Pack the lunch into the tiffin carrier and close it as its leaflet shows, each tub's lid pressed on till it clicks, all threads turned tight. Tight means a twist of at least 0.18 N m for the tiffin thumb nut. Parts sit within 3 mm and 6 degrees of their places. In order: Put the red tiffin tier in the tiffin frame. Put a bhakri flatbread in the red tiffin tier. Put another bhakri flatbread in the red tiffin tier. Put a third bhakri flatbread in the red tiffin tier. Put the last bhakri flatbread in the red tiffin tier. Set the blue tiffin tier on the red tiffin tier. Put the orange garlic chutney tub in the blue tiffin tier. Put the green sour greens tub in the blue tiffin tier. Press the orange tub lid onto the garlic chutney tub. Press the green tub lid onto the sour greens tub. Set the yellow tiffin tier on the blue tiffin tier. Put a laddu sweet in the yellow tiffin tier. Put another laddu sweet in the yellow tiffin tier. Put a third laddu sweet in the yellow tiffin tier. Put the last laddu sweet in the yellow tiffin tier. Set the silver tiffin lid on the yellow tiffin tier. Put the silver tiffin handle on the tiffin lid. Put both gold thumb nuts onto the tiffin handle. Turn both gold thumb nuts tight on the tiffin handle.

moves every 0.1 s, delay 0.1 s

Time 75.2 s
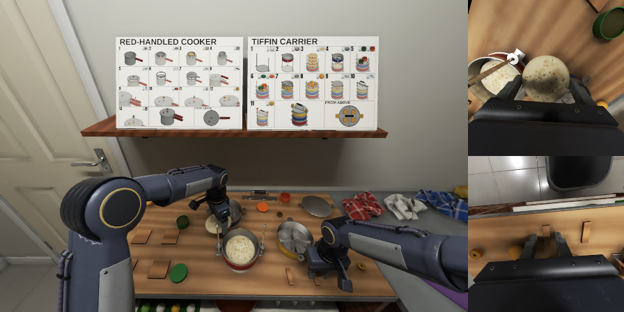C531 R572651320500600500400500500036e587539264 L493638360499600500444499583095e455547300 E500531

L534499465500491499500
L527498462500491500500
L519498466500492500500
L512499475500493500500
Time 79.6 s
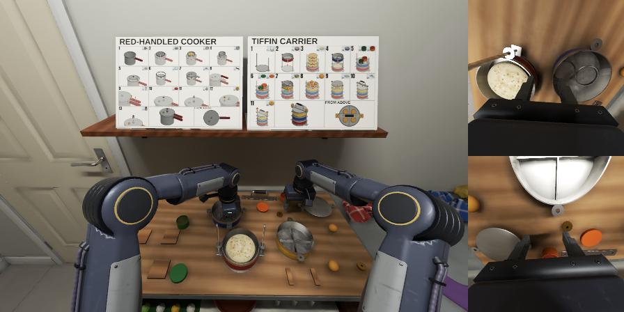C531 R569642389499599513400500499066e584560308 L496639365500600499488501599034e453552305 E500531

R497503554504499499500 L496503507500508500500
R498502542504500500500 L498501502501504500500
R499501531503500500500
R500500516
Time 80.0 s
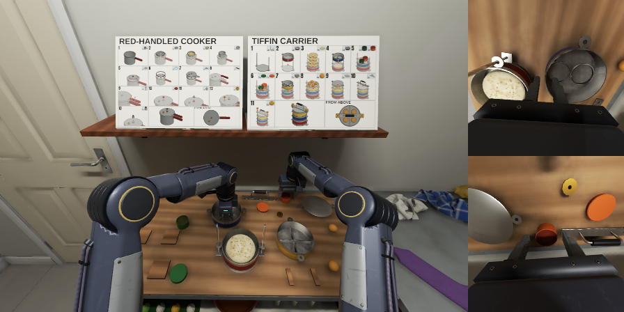C531 R568643406499599516400500499066e579571318 L495640366500600500495500600024e453553306 E500531

L499499499500500500500
hold
R500499499501500500500
hold
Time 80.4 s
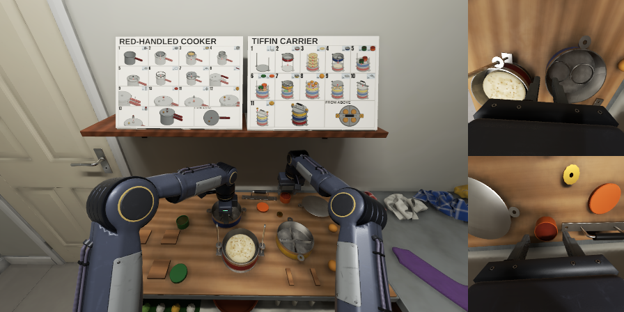C531 R569643409500598517400500499066e577575321 L495640367500600500495500600024e453553306 E500531

hold
L500504500
L500509500
L499514500
L499517499
